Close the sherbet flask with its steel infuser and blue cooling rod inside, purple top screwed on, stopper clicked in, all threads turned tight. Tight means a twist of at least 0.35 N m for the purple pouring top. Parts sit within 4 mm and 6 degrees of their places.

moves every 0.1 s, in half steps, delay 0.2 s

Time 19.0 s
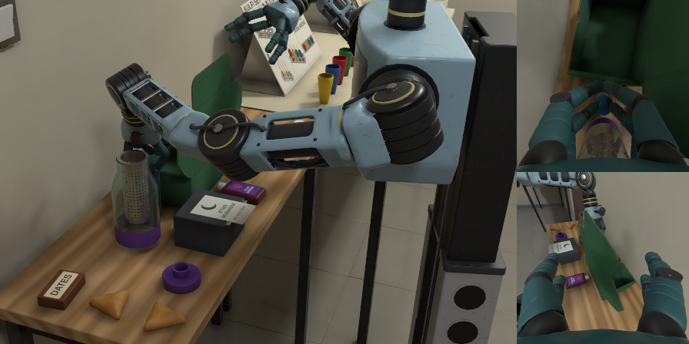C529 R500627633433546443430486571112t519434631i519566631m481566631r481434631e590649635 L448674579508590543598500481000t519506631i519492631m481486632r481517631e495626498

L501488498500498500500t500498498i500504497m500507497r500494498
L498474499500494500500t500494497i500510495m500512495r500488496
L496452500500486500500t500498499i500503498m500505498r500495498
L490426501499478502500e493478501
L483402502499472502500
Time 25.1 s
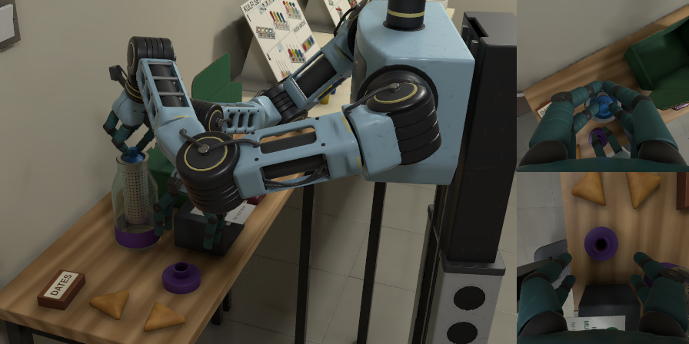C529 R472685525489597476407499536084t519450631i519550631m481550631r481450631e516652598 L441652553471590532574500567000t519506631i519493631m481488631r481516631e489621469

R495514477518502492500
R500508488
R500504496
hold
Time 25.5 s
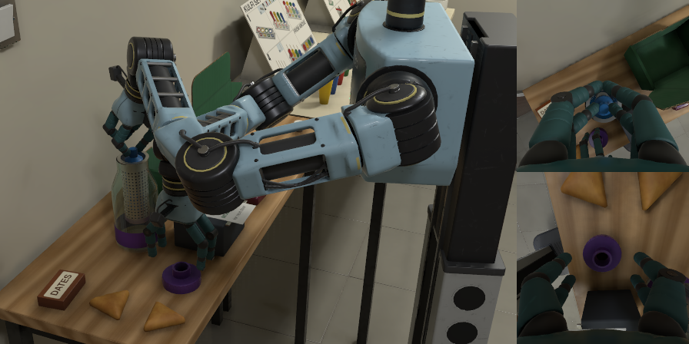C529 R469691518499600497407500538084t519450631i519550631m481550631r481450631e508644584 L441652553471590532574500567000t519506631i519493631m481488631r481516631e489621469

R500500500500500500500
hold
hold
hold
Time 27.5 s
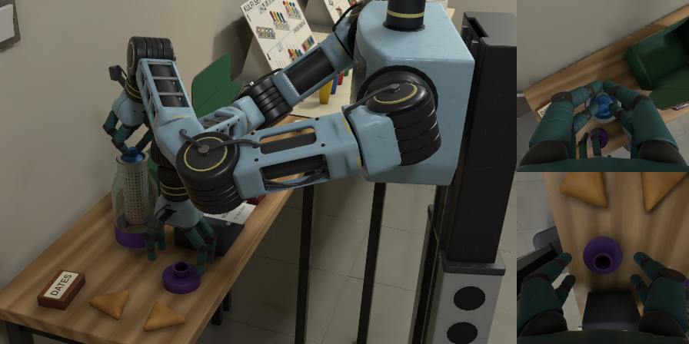C529 R469693517500600500408500538084t519450631i519550631m481550631r481450631e508644583 L441652553471590532574500567000t519507631i519492631m481487631r481516631e489621469

R504546502 L511440467m500496500
R502534501 L516426450
R502522501 L522422435
R503512499 L528422420500500500500
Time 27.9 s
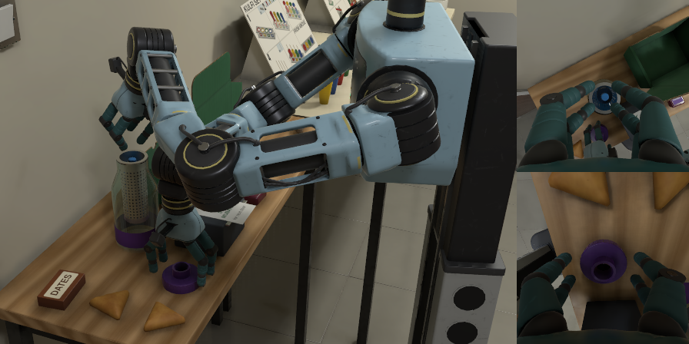C529 R469700517500600500408500538084t519450631i519550631m481550631r481450631e510645582 L442646550471590532574500567022t519520631i519481631m481480631r481520631e489619466

L534426409
L537432404
L540436403
L538440411
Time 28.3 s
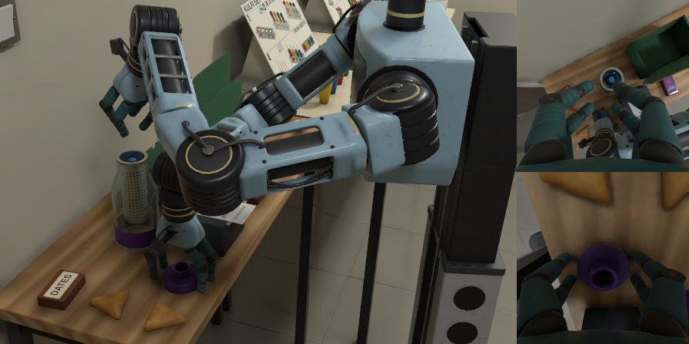C529 R469704517500600500408500538084t519450631i519550631m481550631r481450631e510646582 L446633538470590533574500567023t519520631i519480631m481480631r481520631e490615456

L534446423
L526458441
L519470460
L512482479
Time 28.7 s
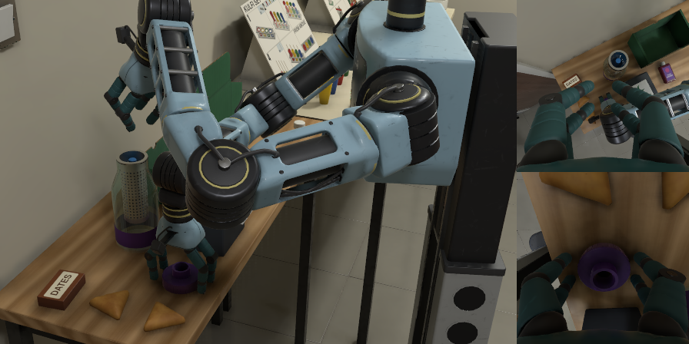C529 R469704517500600500408500538084t519450631i519550631m481550631r481450631e510646582 L452623523470590533574500567023t519520631i519480631m481480631r481520631e494612444

hold
hold
hold
hold
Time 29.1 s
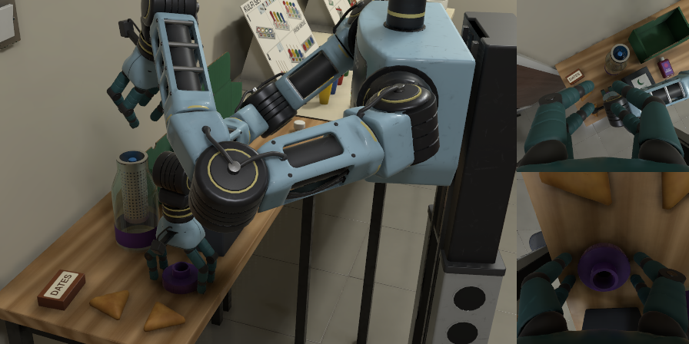C529 R469704517500600500408500538084t519450631i519550631m481550631r481450631e510646582 L454619518471590533574500567023t519520631i519480631m481480631r481520631e495611441

hold
L503498504
hold
hold
L503498504
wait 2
Rt500511500i500489500m500489500r500511500
hold
Rt500511500i500489500m500489500r500511500
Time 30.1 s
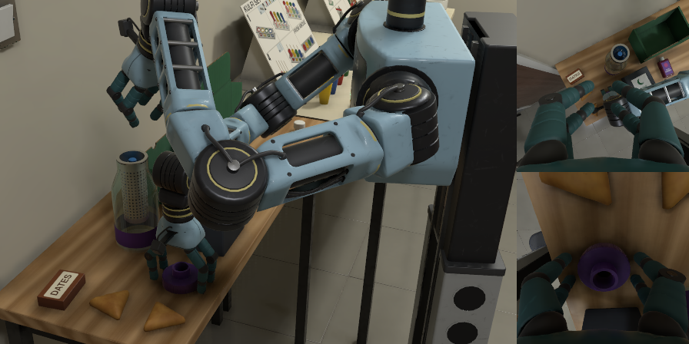C529 R469704517500600500408500538084t519450631i519550631m481550631r481450631e510646582 L454619518471590532574500567023t519520631i519480631m481480631r481520631e495611441

Rt500509500i500489500m500489500r500511500 L504500502
Rt500508499i500489499m500489499r500511499
Rt500519496i500472494m500472494r500528494
Rt500530491i500456484m500456484r500543484
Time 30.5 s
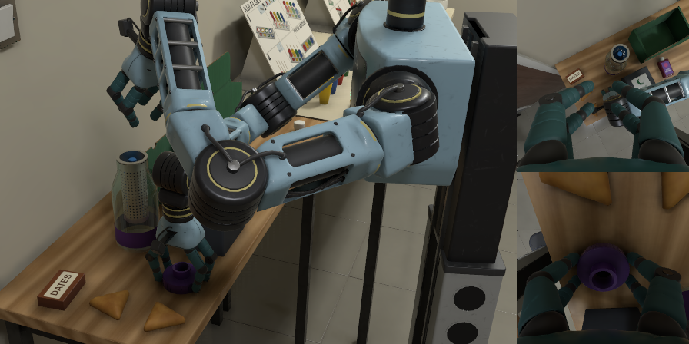C529 R469704517500600500408500538061t519462631i519539632m481539632r481461632e510646582 L454619518471590532574500567023t519520631i519480631m481480631r481520631e495611441

Rt500532490i500452481m500452481r500546481
Rt500530491i500454482m500454482r500544483
Rt499527492i500457484m500457484r500540485
Rt499525493i500459486m500459486r500538487
Rt499524494i500461487m500461487r500536488
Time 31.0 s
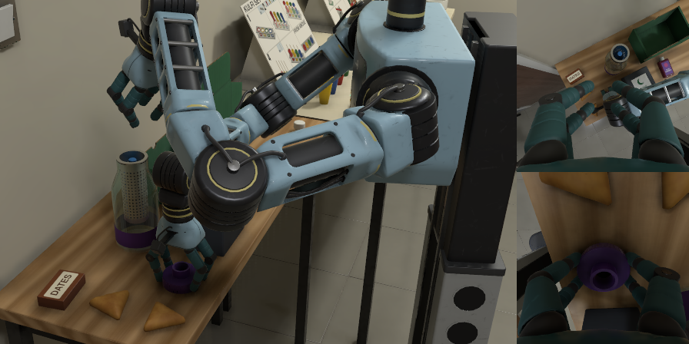C529 R469704517500600500408500538056t519465630i519537631m481537631r481465631e510646582 L454619518471590532574500567023t519520631i519480631m481480631r481520631e495611441

Rt499523494i500463488m500462488r500535489
Rt499523495i500463489m500463489r500534490
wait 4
R503496504
R503494504
R506482506499498502500
R510464510496496503500
R520440522494494503500
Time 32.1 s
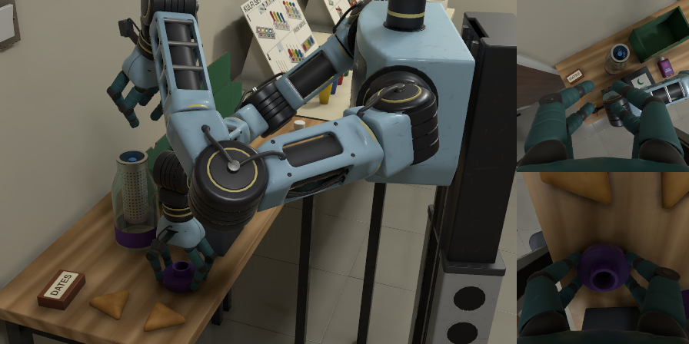C529 R469703517500600500408500538056t519465630i519537631m481537631r481465631e510646582 L454619518471590532574500567023t519520631i519480631m481480631r481520631e495611441

R531418535492492502500
R540402547492488502500
R548392558492486502500e486472588
R549386568492486502500e476446601
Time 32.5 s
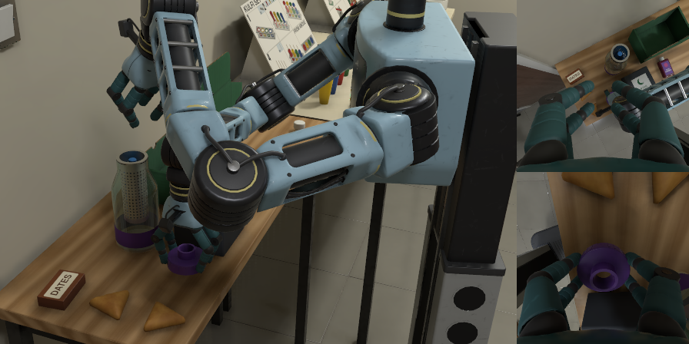C529 R473693520498600496406500535056t519465630i519537631m481537631r481465631e509646588 L454619518471590532574500567023t519520631i519480631m481480631r481520631e495611441

R549386577493486501500e472422608
R541388584496486498500e475404607
R527390588499484497500e484404596
R502398588502484496500e491404582
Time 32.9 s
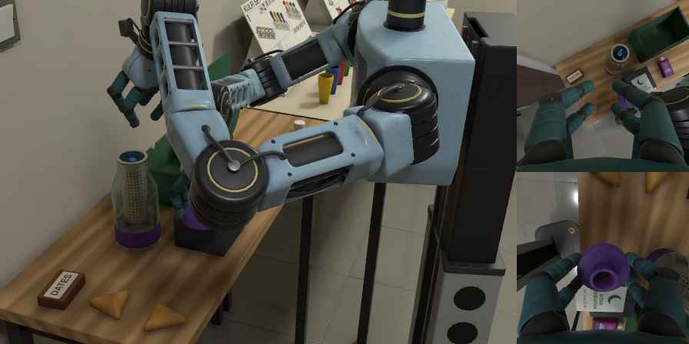C529 R480675531496599490404499527056t519465630i519537631m481537631r481465631e506640605 L454619518471590532574500567023t519520631i519480631m481480631r481520631e495611441

R472406585502484496500e497412564
R440420576505484496500e496426541
R411434565505484496500e490438515
R390450551506484497500e482438492
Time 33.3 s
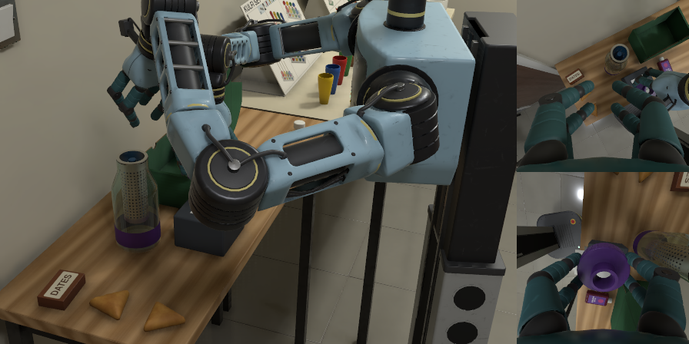C529 R479658545497599490402499518056t519465630i519537631m481537631r481465631e504624620 L454619518471590532574500567023t519520631i519480631m481480631r481520631e495611441

R375462541510484499500e473438469
R376468534511486501500
R385470530511488501500
R410472526510490503500
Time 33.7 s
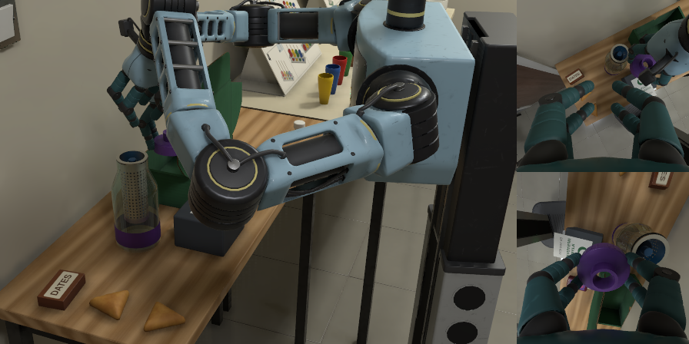C529 R463651553500600493401501510056t519465630i519537631m481537631r481465631e502614620 L454619518471590532574500567023t519520631i519480631m481480631r481520631e495611441

R438478521508492502500
R465484515
R482490508
hold
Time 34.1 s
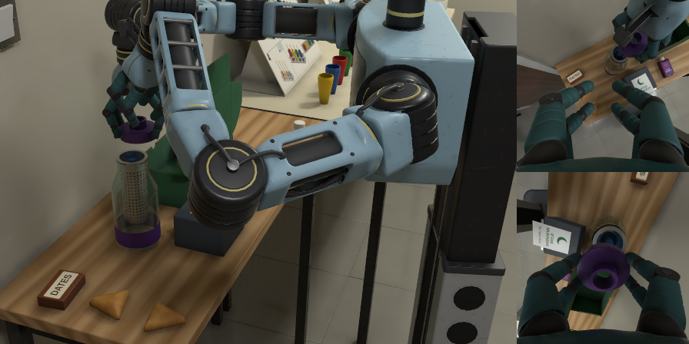C529 R445646558501600499400501503056t519465630i519537631m481537631r481465631e498607612 L454619518471590532574500567023t519520631i519480631m481480631r481520631e495611441

hold
hold
hold
R504498502502498501500
hold
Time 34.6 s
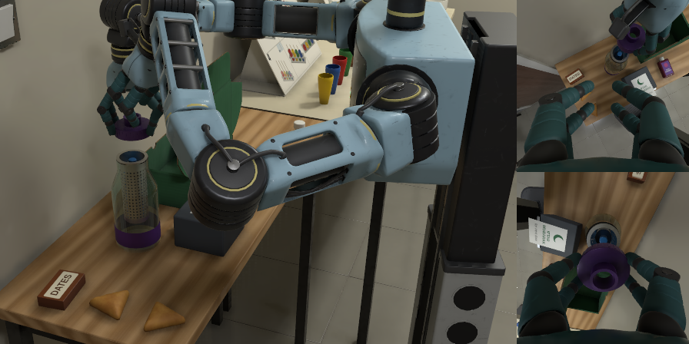C529 R444645558500600500400500503056t519465630i519537631m481537631r481465631e497606611 L454619518471590532574500567023t519520631i519480631m481480631r481520631e495611441

hold
R503500499
hold
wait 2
R503500495 L501510503502502501500t500507500i500493500m500494500r500506500e501516503
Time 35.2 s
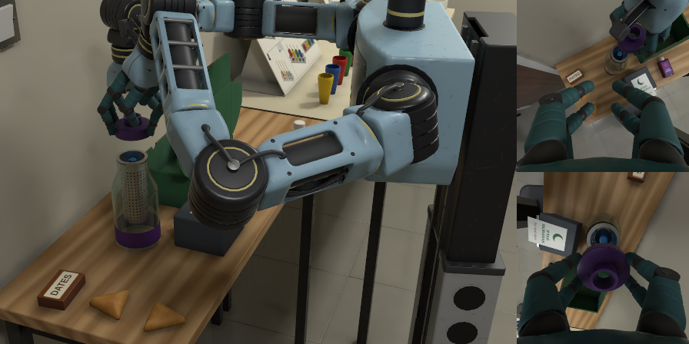C529 R444645558500600500400500502056t519465630i519537631m481537631r481465631e497606611 L454619518471590532574500567023t519520631i519480631m481480631r481520631e495611441

R502504488 L500522504504504505500t500519500i500481500m500482500r500518500
R501510478 L494548506511510509500t500529500i500470500m500471500r500529500
R501516469 L490570506517514514500t500536500i500463500m500463500r500537500
R500522466 L484594505523518517500t500525500i500470500m500470500r500530500
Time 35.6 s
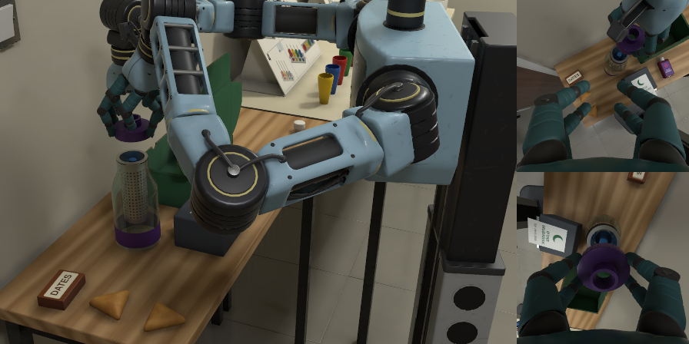C529 R444646557500600500400500502056t519465630i519537631m481537631r481465631e497606610 L454622519470589534575500566044t519531631i519471631m481471631r481529631e495612441

R501528469 L482606504528522520500t500516499m500481499
R501532478 L482612504531524522500r500509499
R502534488 L484612505533524523500
R503530495 L486610508534522521500
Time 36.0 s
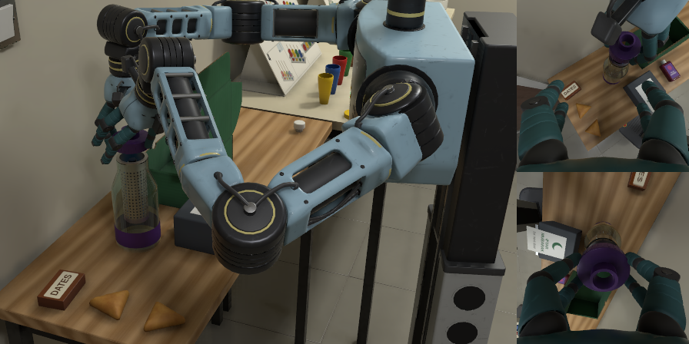C529 R443649552500600501400500502056t519465630i519537631m481537631r481465631e496607606 L451634520467582546580500559106t519561631i519439632m481439632r481561632e502622434

R502526501 L488606514535522519500
R502520501 L491600520538522519500
R503516504 L493596526538522519500
R504512502 L493590533538520519500
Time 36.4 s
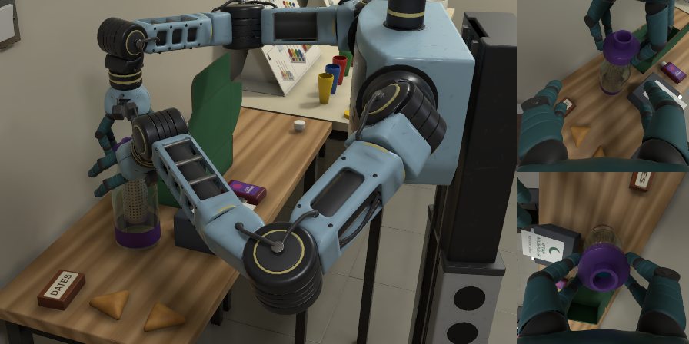C529 R443655550500600500400500502056t519465630i519537631m481537631r481465631e496609605 L448652522466568565588499548111t519564631i519436631m481437631r481564631e513632427

R504508502 L496584541539518517500
R502504501 L496578548540518515500
L496570553539518512500
Rt500523495i501463488m501463488r501534490 L495560554537516511500
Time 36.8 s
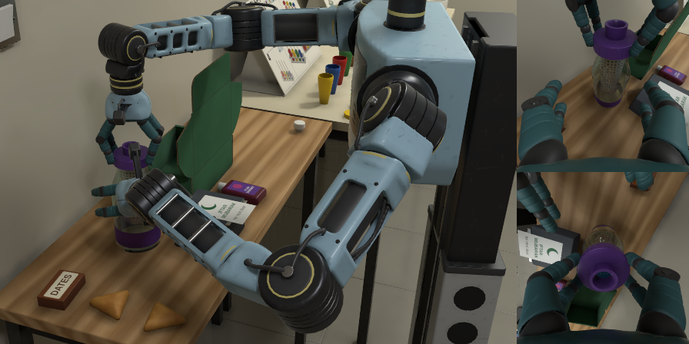C529 R443657551500600500400500502056t519465630i519537631m481537631r481465631e496611605 L447669528470546583594500534111t519564631i519436631m481436631r481564631e519642429

L495550550532514508500
L497536539524510506500
L499522527515506506500
L500512516510502503500
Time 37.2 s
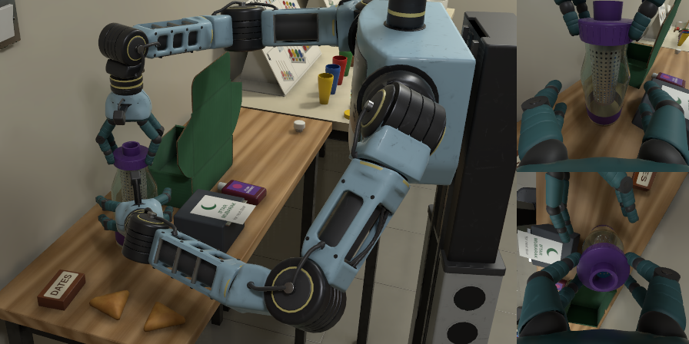C529 R443657551500600500400500502056t519465630i519537631m481537631r481465631e496611605 L446678537477527593597499525111t519564631i519436631m481436631r481564631e522654441

hold
L503502504502500501500
hold
hold
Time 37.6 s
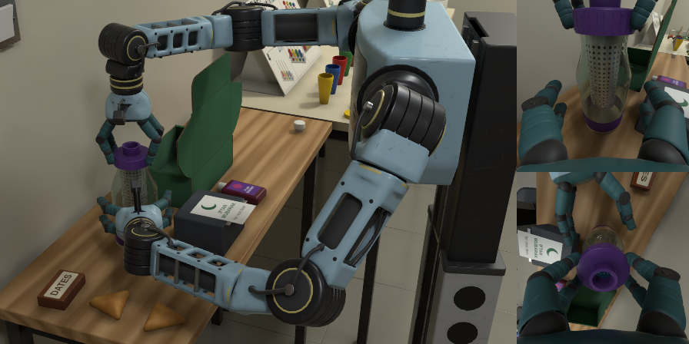C529 R443657551500600500400500502056t519465630i519537631m481537631r481465631e496611605 L446680539478521595597500523111t519564631i519436631m481436631r481564631e522658447

hold
L500498509
L498498517
L496498532
L496500541
L495500547
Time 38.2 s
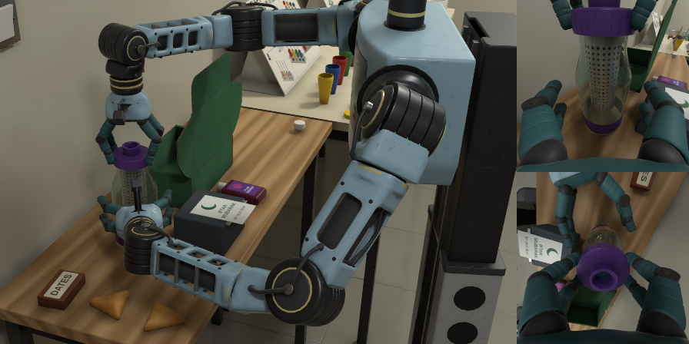C529 R443657551500600500400500502056t519465630i519537631m481537631r481465631e496611605 L445680541478521595597500523111t519564631i519436631m481436631r481564631e522658448

L494498545
L494498536
L496498523
hold
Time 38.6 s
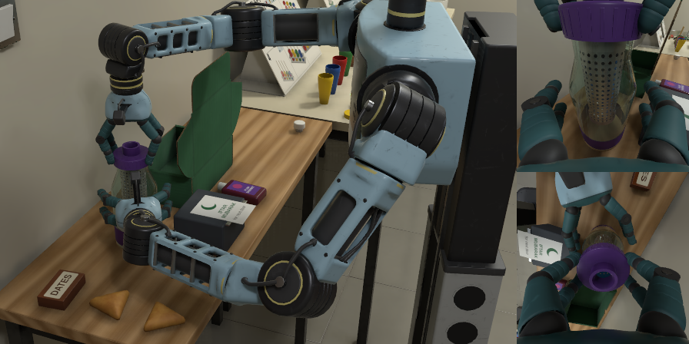C529 R443657551500600500400500502056t519465630i519537631m481537631r481465631e496611605 L444680547478521595597500522111t519564631i519436631m481436631r481564631e519658453

Ri501463488m501463488r501534489
Ri501463488m501463488r501534489
Ri501463488m501463488r501534489
Ri501463488m501463488r501534489
Ri501463488m501463488r501534489
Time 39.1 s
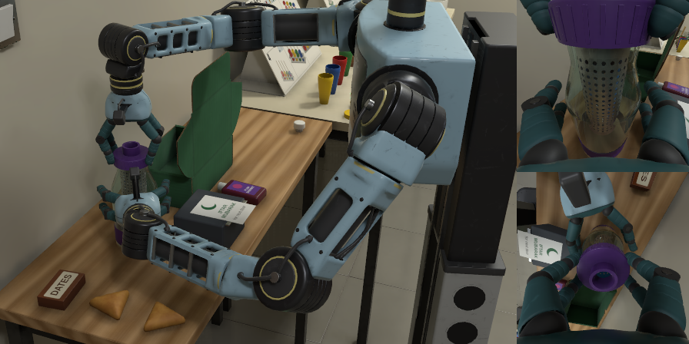C529 R443657551500600500400500502056t519465630i519537631m481537631r481465631e496611605 L443680550478521595597500523111t519564631i519436631m481436631r481564631e518658455

R502500501500512500500i501463488m501463488r501535489 Lt500488500i500512500m500512500r500488500
R502500501500530500500i501463488m501463488r501535489 Lt500487500
R502502501500560500500i501463488m501463488r502535489 Lt500488500i500511500m500511500r500489500
R504502502500594500500i502463488m502463488r502534489 Lt500489500i500510500m500510500r500490500
R504502502500620500500i502463488m502463488r502534489 Lt500499500i500506500m500501500r500494500
R502502501500636500500i502463488m502463488r502534489 Lt500487501i500518501m500519501r500482501
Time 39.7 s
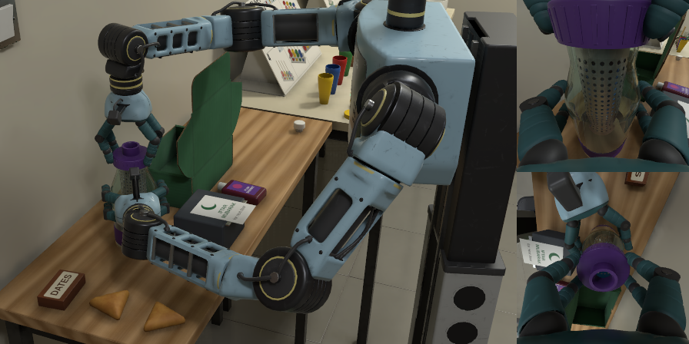C529 R443657550500600500401500511056t519465630i519537631m481537631r481465631e496611605 L443680550478521595597500523091t519553631i519445632m481446632r481554632e518658455

R502502501500640500500i502463488m502463488r502534489 Lt500474499i500538497m500540497r500463497
R502502501499642502500i502463488m502463488r502534489 Lt500463495i500553489m500555488r500448489
R502502501499642502500i502463488m502463488r502535489 Lm500554488r500448489
R502502501500642500500t499523495i502463488m502463488r502535489e500518491 Li500552489
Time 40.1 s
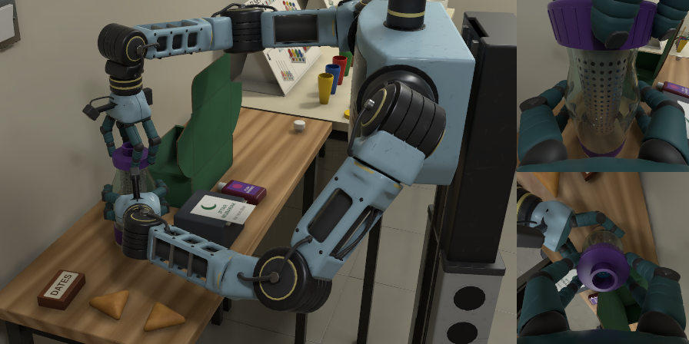C529 R443657550500600500436500577056t519465630i519537631m481537631r481465631e496612605 L443680550478521595597500523083t519549631i519450632m481449632r481550632e518658455

R501502503500640500500i502463488m502463488r502535489 L502500501
R501502503500640500500i502463488m502463488r502535489
R503502504500640500500i502463488m502463488r502535489
R504502502500642500500i502463488m502463488r502535489
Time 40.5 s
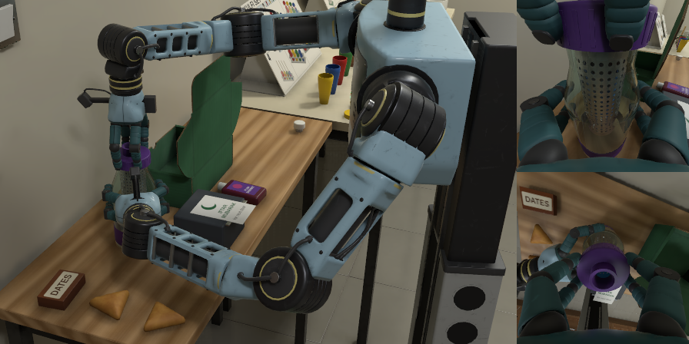C529 R443657550500600500512500599056t519464630i519537631m481537631r481465631e497614604 L443680550478521595597500523082t519548631i519450632m481450632r481549632e518658455

R502502501500642500500i502463488m502463488r502535489
R502502501500642500500i502463488m502463488r502535489
R503502504500640500500i502463488m502463488r502535489
R503502504500640500500i502463488m502463488r502535489
